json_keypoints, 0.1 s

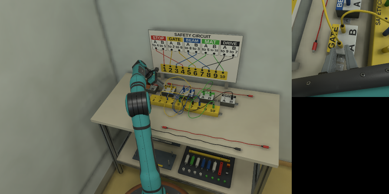R 787 195 80, 22 -61 -76, -94 -34 0, 21. Base. Camera -440 -353 1150, 66 38 -66, 39 -91 -14
{"arm": {"points": [760.7, 267.6, 171.9, 806.1, 201.6, 80.3, 768.0, 187.8, 80.3]}, "base": [0.0, 0.0, 0.000]}

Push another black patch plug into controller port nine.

{"arm": {"points": [754.2, 286.0, 211.5, 799.6, 220.1, 119.8, 761.5, 206.3, 119.8]}, "base": [0.1, 0.1, 0.000]}
